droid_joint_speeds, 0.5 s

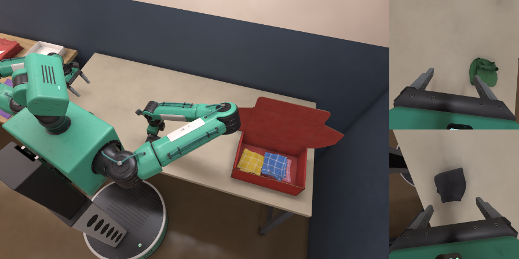R joints 98 31 -118 131 79 -67 -5, 380 -102 935, -1 0 -100, 96 27 -1, 108. L joints 98 99 -115 117 104 -62 -64, 395 462 949, 10 -42 -90, -96 -26 1, 100. Torso joints 693. Base. Camera -82 -613 2019, 46 28 -84, 53 -85 1

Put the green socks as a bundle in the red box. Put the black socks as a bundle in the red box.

[0.00, 0.00, 0.00, -0.01, 0.00, 0.00, 0.00, 0.02, -0.17, 0.15, 0.13, 0.52, -0.66, -0.28, 0.60, 0.04, 0.000, 0.000, 0.000, 0.000]
